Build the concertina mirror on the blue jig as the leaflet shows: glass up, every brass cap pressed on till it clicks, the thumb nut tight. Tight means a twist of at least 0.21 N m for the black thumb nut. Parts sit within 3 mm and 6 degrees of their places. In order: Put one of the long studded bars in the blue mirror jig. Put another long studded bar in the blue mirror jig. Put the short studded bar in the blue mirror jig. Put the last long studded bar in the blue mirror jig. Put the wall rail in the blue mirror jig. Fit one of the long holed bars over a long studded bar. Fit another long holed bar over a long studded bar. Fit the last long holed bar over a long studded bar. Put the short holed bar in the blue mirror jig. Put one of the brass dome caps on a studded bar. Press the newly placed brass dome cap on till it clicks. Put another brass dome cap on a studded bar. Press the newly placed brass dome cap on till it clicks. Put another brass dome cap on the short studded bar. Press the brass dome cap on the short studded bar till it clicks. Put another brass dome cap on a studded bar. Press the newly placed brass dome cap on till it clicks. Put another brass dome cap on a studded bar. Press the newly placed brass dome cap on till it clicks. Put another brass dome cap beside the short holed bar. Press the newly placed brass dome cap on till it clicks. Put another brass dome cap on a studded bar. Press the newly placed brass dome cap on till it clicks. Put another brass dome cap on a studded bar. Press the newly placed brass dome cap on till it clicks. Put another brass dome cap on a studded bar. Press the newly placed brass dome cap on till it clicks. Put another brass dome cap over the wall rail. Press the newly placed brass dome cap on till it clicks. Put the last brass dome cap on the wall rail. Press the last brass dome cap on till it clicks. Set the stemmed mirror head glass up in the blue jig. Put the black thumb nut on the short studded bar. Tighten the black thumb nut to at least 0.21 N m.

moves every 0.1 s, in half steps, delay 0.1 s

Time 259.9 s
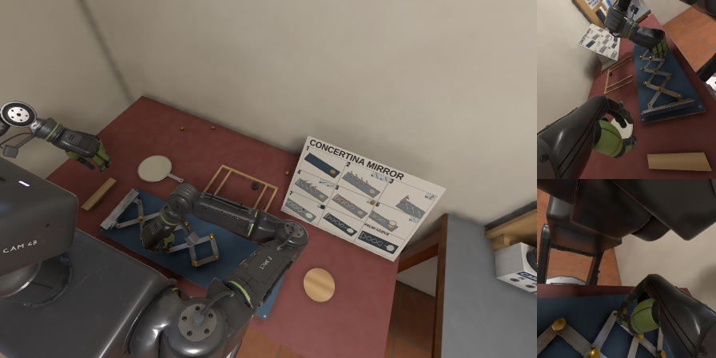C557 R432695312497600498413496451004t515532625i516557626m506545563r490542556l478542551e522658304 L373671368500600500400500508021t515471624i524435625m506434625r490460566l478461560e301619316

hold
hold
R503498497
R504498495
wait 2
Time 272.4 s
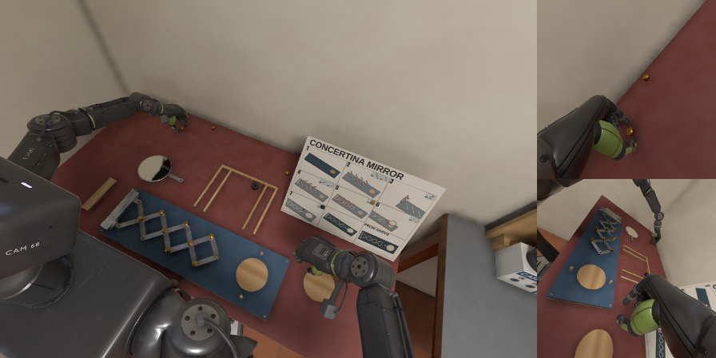C557 R535670293500600500429500570010t515529625i515564625m507543574r490540566l479539559e543609206 L416707449502600502432503426013t515474624i515435625m506457575r490460567l479461560e359637371

L498500499i500504500
Lt500495500i500505500
Lt500495500i500505500
Lt500495500i500505500
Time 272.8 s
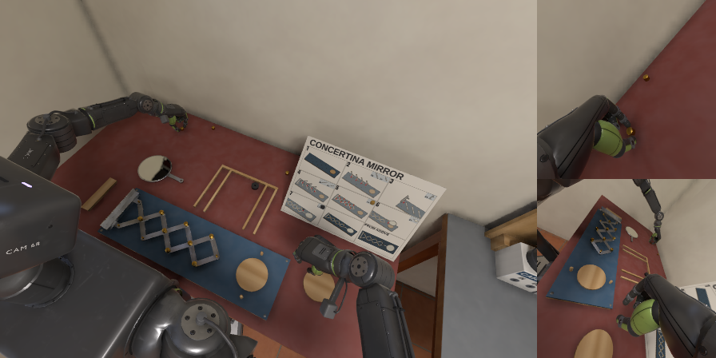C557 R535670293500600500429500570010t515529625i515564625m507543574r490540566l479539559e543609206 L416707450502600502432503426007t515470624i515439625m506457575r490460567l479461560e359637371

Lt500495500i500505500
Lt500497499i500503499m500499499r500500499
Lt501492497i501507497m500500498r500500498l500500498
Lt501490497i501509497m500500497r500500497l500500497
